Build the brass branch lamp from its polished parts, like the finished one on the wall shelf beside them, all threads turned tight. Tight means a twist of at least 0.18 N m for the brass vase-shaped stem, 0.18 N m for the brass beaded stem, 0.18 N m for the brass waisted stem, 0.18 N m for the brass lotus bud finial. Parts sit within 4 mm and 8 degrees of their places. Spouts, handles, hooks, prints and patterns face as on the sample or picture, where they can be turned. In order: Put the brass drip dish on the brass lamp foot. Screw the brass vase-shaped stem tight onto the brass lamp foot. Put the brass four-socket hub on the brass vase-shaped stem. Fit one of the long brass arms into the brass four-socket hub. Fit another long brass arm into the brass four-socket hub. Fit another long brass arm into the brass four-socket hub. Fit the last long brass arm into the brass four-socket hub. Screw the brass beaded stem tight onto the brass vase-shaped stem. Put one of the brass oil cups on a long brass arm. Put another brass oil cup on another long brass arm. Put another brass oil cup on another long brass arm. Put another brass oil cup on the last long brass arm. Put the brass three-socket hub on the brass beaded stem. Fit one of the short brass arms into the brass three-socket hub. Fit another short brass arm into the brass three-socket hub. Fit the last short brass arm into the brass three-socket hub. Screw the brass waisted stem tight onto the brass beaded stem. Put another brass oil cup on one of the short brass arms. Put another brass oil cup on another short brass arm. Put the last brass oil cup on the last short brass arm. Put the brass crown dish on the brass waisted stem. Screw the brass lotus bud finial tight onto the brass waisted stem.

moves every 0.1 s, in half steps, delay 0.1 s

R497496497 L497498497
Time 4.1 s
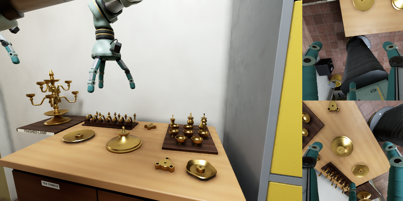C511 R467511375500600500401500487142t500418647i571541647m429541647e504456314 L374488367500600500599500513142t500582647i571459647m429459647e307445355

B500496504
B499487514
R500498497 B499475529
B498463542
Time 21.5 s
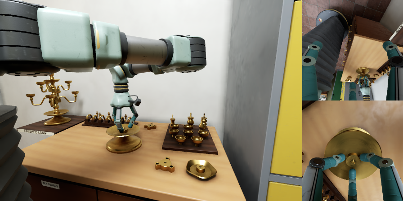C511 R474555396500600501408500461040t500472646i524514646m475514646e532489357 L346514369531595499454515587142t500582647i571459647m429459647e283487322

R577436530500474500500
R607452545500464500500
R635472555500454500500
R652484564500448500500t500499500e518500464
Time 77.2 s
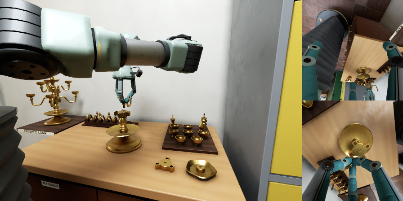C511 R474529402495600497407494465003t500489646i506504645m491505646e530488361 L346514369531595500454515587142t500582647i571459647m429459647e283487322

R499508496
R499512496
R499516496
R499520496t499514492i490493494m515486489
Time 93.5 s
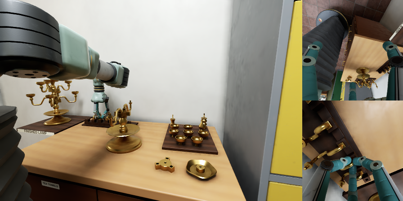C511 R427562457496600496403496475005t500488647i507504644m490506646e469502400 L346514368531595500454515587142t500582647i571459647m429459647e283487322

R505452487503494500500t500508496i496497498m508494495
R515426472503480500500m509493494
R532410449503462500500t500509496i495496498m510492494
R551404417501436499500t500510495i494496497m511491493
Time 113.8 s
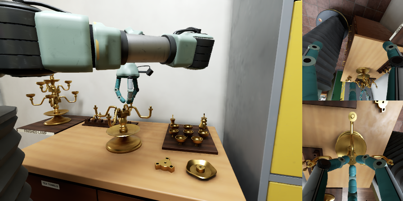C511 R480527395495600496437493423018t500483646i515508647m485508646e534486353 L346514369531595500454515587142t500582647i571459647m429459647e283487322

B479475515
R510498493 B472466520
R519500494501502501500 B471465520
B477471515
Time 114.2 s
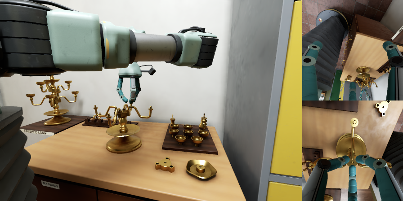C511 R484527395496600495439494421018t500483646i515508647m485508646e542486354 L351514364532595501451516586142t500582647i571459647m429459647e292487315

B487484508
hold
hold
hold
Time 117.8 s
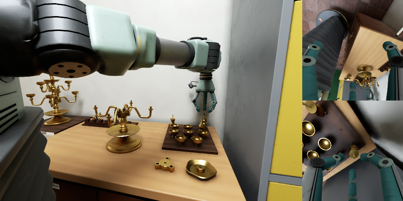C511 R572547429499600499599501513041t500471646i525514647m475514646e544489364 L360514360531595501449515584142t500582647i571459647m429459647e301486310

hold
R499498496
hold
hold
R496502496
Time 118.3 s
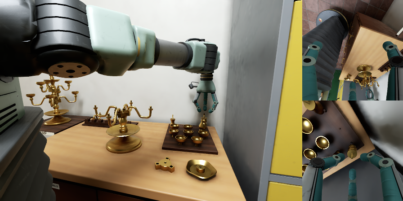C511 R573548429500600500599500516041t500471646i525514647m475514646e543490365 L360514360531595501449515584142t500582647i571459647m429459647e301486310

R494508497501498499500
R494518497
R494530497
R494540497
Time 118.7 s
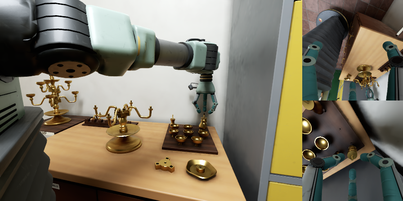C511 R573549430500600500599500516041t500471646i525514647m475514646e543490365 L360514360531595501449516584142t500582647i571459647m429459647e301486310

R496546496
R496550496
R499548496
R499540496
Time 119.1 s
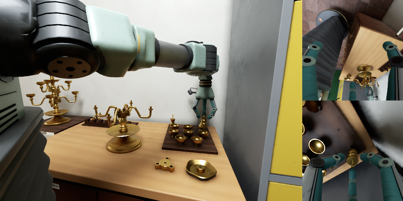C511 R572557430500600500599500516041t500471646i525514647m475514646e543492365 L360514360531595501449515584142t500582647i571459647m429459647e301486310

R499530496t500503500i496498500m503498500
R497518494t500510500m509495500
Ri496497500m506497500
Rt500504500i496497500m504498500
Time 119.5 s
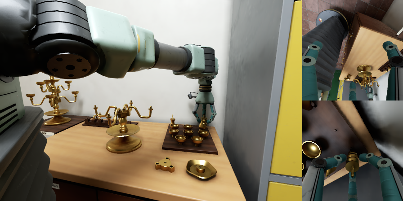C511 R572562430500600500599500516031t500477646i522513647m480511647e543494366 L360514360531595501449515584142t500582647i571459647m429459647e301486310

Rt500499500i496497500m499500500
Rt500501500i499500500m501499500
Rt500510496i489494495m512493495
Rt500517492i481490489m520488489
Rm520488489
R499494496i483491491m518489490
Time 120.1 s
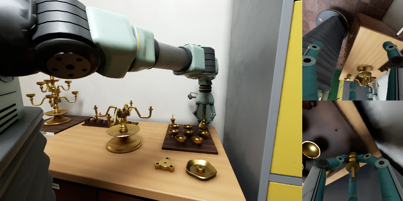C511 R572562430500600500599500516025t500480646i518510646m482511646e543494366 L360514360531595501449516584142t500582647i571459647m429459647e301486310

R497486497t500514494i484491491
R493470495501498499500
R483452491501494499500t500515493i482490490m520488489
R460430483501482499500t500518492i480488489m522487487
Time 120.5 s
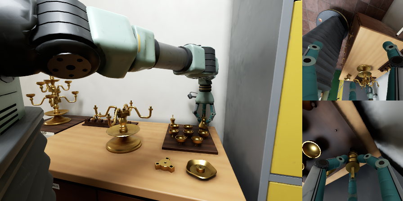C511 R572561430500600500599500517025t500480646i518510646m482511646e543493365 L360514360531595501449516584142t500582647i571459647m429459647e301486310

R430414472500470500500t500519491i478487487m524486485
R393410458500452500500t500520490i477487486m525485484
R365412448500438500500t500519490m524485484e541454429
R342418441500428500500t500518491i478487487m523485485
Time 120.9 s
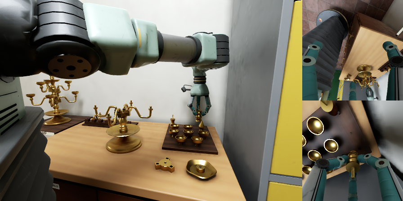C511 R562550427501600500595499532025t500481646i518510646m482511646e548487358 L360513360531595501449516584142t500582647i571459647m429459647e301486309

R331424438499424501500
R327426436499422501500
R326428435499420501500
R326428435499418501500
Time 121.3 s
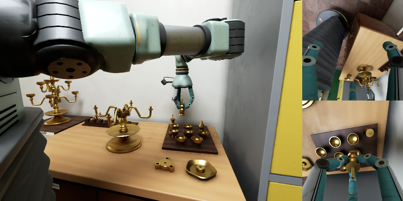C511 R538539418501600501576499565025t500481646i518510646m482511646e553481349 L360514360531595501449516584142t500582647i571459647m429459647e301486310

R326428435499418501500i479488487m522485486
R326428435500418503500
R326428438500420503500
R326430438500420503500
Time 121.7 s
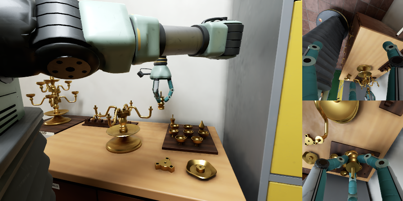C511 R512528409501600501542499591025t500481646i518510646m482511646e552480351 L360514360531595501449516584142t500582647i571459647m429459647e301486310

R328436438499422501500
R337452441499426501500
R352470446500432500500
R383494456500446500500
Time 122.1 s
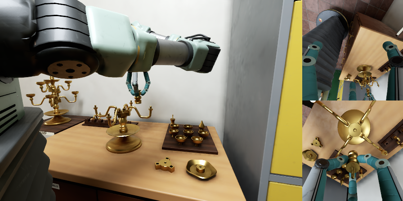C511 R487520401500600500504500600025t500480646i518510646m482511646e544488365 L360514360531595501449516584142t500582647i571459647m429459647e301486310

R418512467500460500500
R453520478
R476520486
hold
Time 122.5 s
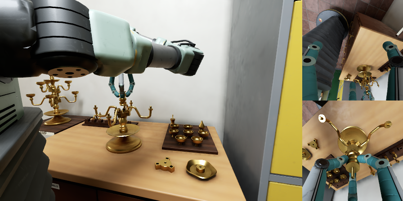C511 R474522396500600500483500599025t500480646i518510646m482511646e535490374 L360514360531595501449516584142t500582647i571459647m429459647e301486310

hold
hold
hold
hold
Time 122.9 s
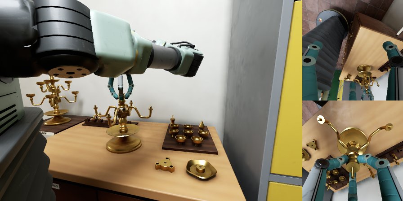C511 R473523396500600500482500598025t500481646i518510646m482511646e535491375 L360513360531595501449515584142t500582647i571459647m429459647e301486310

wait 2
R500498497
R502500496
R502502496e500492500
R500506494e503494497
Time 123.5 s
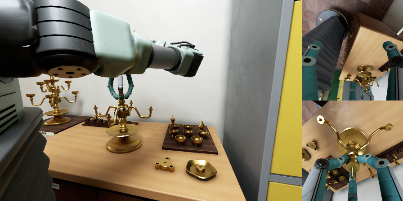C511 R473524396500600500482500598025t500481646i518510646m482511646e535491375 L360514360531595501449516584142t500582647i571459647m429459647e301486310

R499508496e501490499
R499510496
R499510496
R500508497
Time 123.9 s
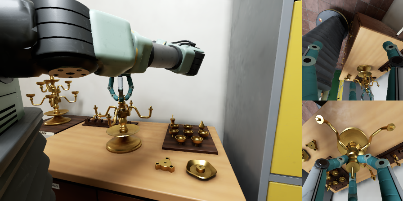C511 R473525396500600500482500598025t500480646i518510646m482511646e536490374 L360514360531595501449516584142t500582647i571459647m429459647e301486310

R499506496500502500500
R500502497500514500500
R499500496501534499500
R499498496501568499500
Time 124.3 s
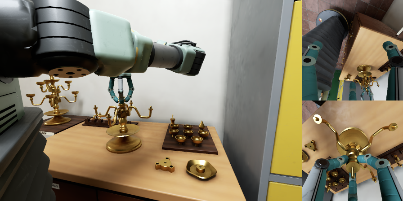C511 R473527396500600500483500599025t500481646i518510646m482511646e536490373 L360514360531595501449515584142t500582647i571459647m429459647e301486310

R499498496501602499500
R500498497500630500500
R500498497500646500500
R500498497500656500500
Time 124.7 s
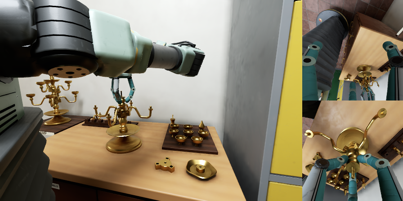C511 R473527396500600500525499597025t500481646i518510646m482511646e536491374 L360514360531595501449515584142t500582647i571459647m429459647e301486310

R500498497500660500500e494510505
R500496497500662500500e494506505
R499496496500662500500
R499498496501662499500i479489488m522484485e498500504
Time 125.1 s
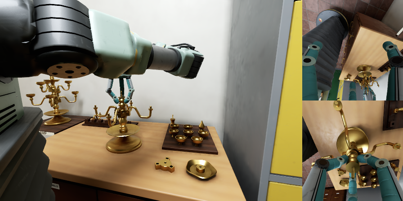C511 R473527396500600500587500549025t500480646i518510646m482511646e535493374 L360514360531595501449516584142t500582647i571459647m429459647e301486310

R499498496501662499500
R500496494501662499500e497498503
R500496494500662500500
R500496494500662500500e497500503
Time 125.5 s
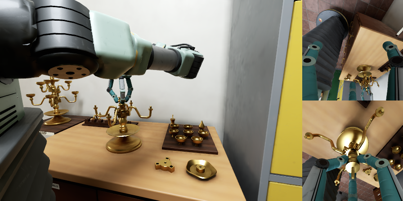C511 R473527396500600500595500469024t500480646i518510646m482511646e535493374 L360514360531595501449516584142t500582647i571459647m429459647e301487310

R499496496499662499500
R499496496499662499500e494498505
R499496496499664499500
R499496496500664500500e497504503
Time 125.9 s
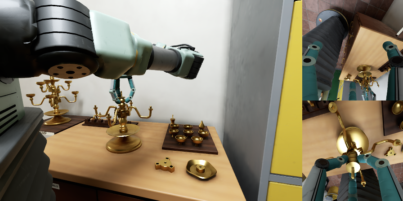C511 R473527396500600499541499409025t500480646i518510646m482510646e535493374 L360514360531595501449516584142t500582647i571459647m429459647e301487310

R499498496500664500500e499502501
R497496494500662500500
R497496494500662500500e497500503
R497496494500662500500
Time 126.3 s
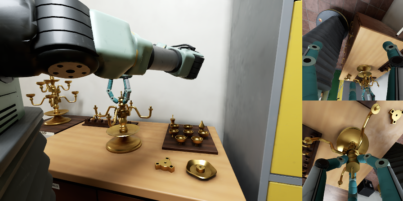C511 R474527396499600500460499408025t500480646i518510646m482510646e535493374 L360514360531595501449515584142t500582647i571459647m429459647e301486310

R497496494500662500500e497500503
R497496497500662500500
R497496497500662500500e496498504
R497496497500656500500
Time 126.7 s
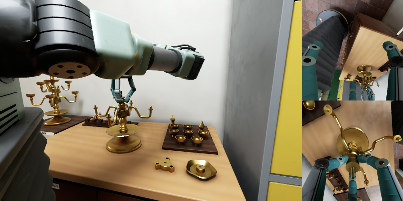C511 R474527396499600500405499468025t500480646i518510646m482510646e535493374 L360514360531595501449516584142t500582647i571459647m429459647e301486310

R497496497500648500500
R497496497500622500500
R497496497500592500500
R497496497500556500500
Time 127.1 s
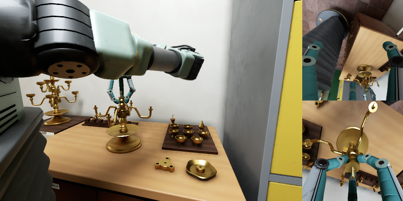C511 R473527396500600500409500542025t500480646i518510646m482510646e535494374 L360514360531595501449515584142t500582647i571459647m429459647e301486310

R497496497500530500500
hold
hold
hold
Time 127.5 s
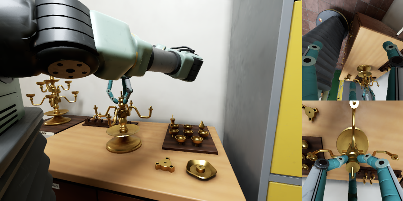C511 R473527396500600500423500563025t500480646i518510646m482510646e535495375 L360514360531595501449515584142t500582647i571459647m429459647e301486310

hold
R497498497t500515493i483492491m518487489
R497498497501496501500t500505498i494497498m506496497
R497498497501482501500t500499500i501500500m499500500
R497498497501462501500t500498500i502501500m499501500
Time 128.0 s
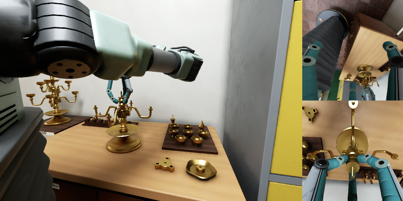C511 R473527396500600500423500564026t500479646i518510646m481510646e535495375 L360514360531595501449515584142t500582647i571459647m429459647e301486310

R500498497500430500500t500497500i503502500m498502500
R500498497500398500500t500497500i504502500m498503500
R500498497500370500500t500493500i506504501m495504500
R500496497500354500500t500494500
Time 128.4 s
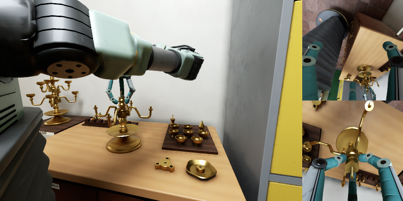C511 R473527396500600500406500533034t500475647i522512646m478512646e535494374 L360514360531595501449516584142t500582647i571459647m429459647e301486310

R500496497500344500500
R500496497500340500500t500499500
R499498496500338500500i501501500
R499498496500338500500
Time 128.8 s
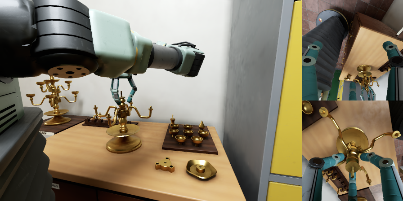C511 R473527396500600499410500456043t500470647i525514647m474515647e536491374 L360514360531595501449515584142t500582647i571459647m429459647e301486310

R499498496501338501500
R500496497500338500500
R500496497501338501500
R499496496500338500500
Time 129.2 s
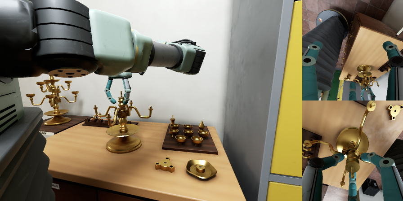C511 R473527396500600500472500404044t500470647i526515647m474515647e536489373 L360514360531595501449515584142t500582647i571459647m429459647e301486310

R499498496499338501500
R497498497500338500500
R499498499500338500500
R500496497500338500500
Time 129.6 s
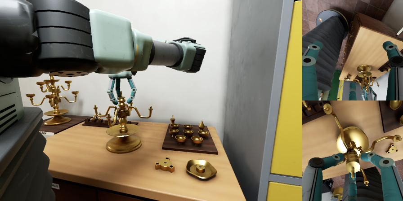C511 R473527396500600499552499415044t500470647i526515647m474515647e536488373 L360514360531595501449515584142t500582647i571459647m429459647e301486310

R500496497500338500500
R499496496500338500500
R499498496500338500500
R499496496499338501500
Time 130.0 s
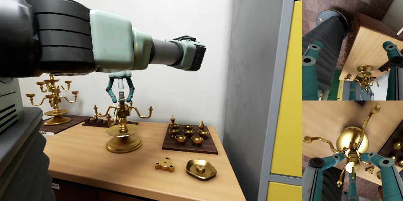C511 R473527396501600500598499481044t500470647i526515647m474515647e537487373 L360514360531595501449515584142t500582647i571459647m429459647e301486310

R500498497499338501500
R500496497499338501500i499499500
R500498497501338501500t500505499i494496498m506497498
R500496497501338501500t500503500i498499500m502499500
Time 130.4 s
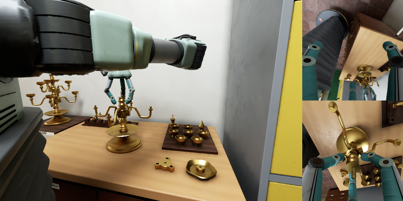C511 R473527396501600500580500560043t500470647i525515647m474515646e537486373 L360514360531595501449515584142t500582647i571459647m429459647e301486310

R499498496501344501500t500505499i493496498m507496498
R500496497500354500500t500502501i499499501m501499501
R499498496500380500500t500504501i497498501m502498501
R500496497500408500500t500504500i498499501m502499501
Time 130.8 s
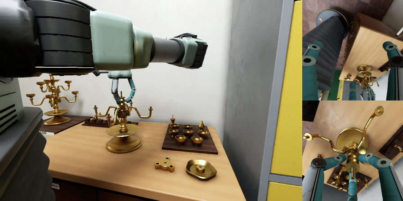C511 R473527396500600501514499599033t500475647i521512646m479512646e537485372 L360514360531595501449515584142t500582647i571459647m429459647e301486310

R497496497500444500500t500506500i496498500m504498500
R499496499500472500500i496498500m504498500
R497498497500504500500t500508497i490494495m510494495
R500498497500532500500t500516492i480487488m521489488
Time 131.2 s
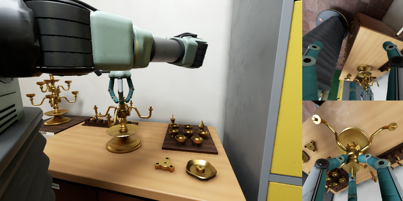C511 R473527396500600500483500599028t500479647i518511647m480511647e538485372 L360514360531595501449515584142t500582647i571459647m429459647e301486310

R500498497500568500500t500518490i478486486m523488486
R499496496500602500500t500516492i481488489m520489489
R499496496501630499500t500515492
R497496497501646499500t500516492i479488488m519488489
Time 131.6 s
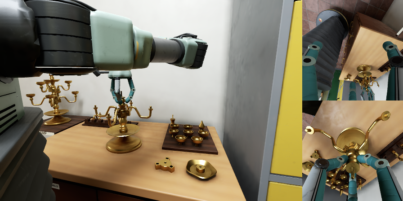C511 R473528396500600500517500599025t500480646i518510646m482511646e537485372 L360514360531595501449516584142t500582647i571459647m429459647e301486310

R499496496501656499500i479488487m520488488
R499496496500660500500t500517491i478488486m521487487
R499496496500662500500e493502504
R499496496500662500500i477487486
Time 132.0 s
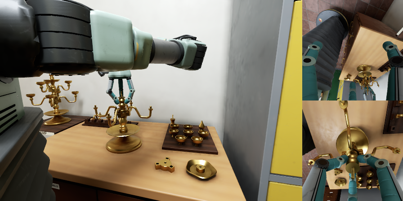C511 R473528396501600500581499558025t500480646i518510646m482511646e537486372 L360514360531595501449515584142t500582647i571459647m429459647e301486310

R499494496500662500500t500518491m522486486
R499494496500662500500i476486485m523486486
R499494496500662500500t500519490
R499494496500662500500
